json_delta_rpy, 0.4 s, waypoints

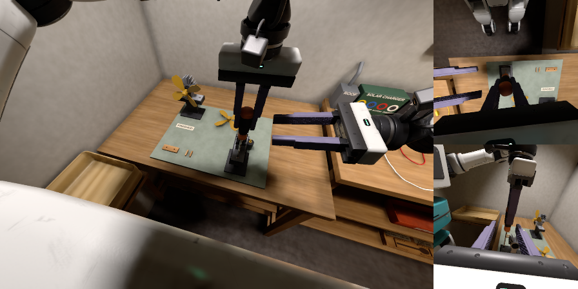R 410 -55 294, -1 97 -23, 100 1 0, 56. L 422 22 283, 0 0 -100, -8 100 0, 28. Base. Head 15 53. Camera 141 19 554, 58 16 -80, 26 -97 0

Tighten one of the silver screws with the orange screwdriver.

{"right": {"position": {"x": 0.1, "y": 0.0, "z": -0.2}}, "left": {"position": {"x": -0.2, "y": 0.5, "z": 0.6}, "rotation": {"roll": 0.1, "pitch": -0.1, "yaw": 51.7}, "grip": 0.15}, "base": {"forward": -0.1, "left": 0.0, "turn_left": 0.0}}
